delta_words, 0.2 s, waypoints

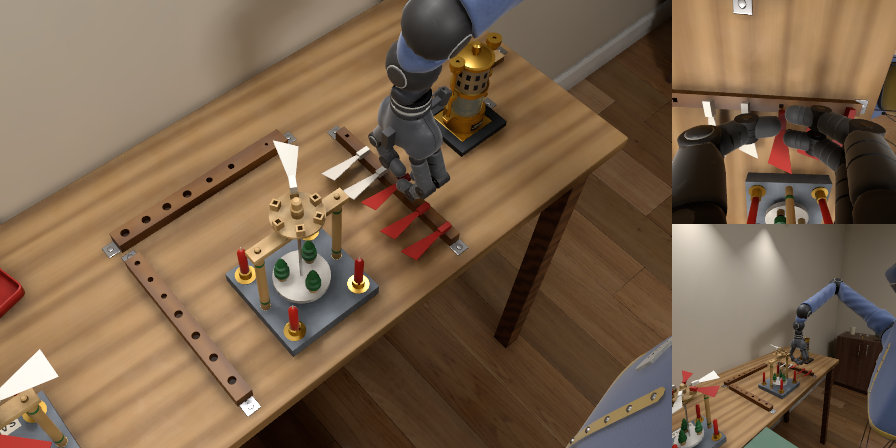R 113 1061 781, 3 100 -1, 64 -2 -77, 3, tips 0 -15 159, 15 10 160, -15 10 160. Base. Camera 1972, 0 84 55, 100 0 0

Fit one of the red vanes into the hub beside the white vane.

R left 4 up 20 near 2 cw 3 close 3t500507497i500495498m500496498
